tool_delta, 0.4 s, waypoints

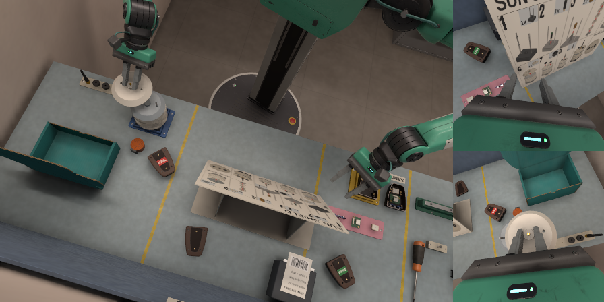R -208 831 487, -22 80 -55, -93 0 37, 22. L 429 827 182, -45 82 -35, -63 -1 78, 50. Base. Camera 1030, 10 94 32, 99 -11 0

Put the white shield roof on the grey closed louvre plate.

R505451510501499501478 L500499501500500500500 B500500500
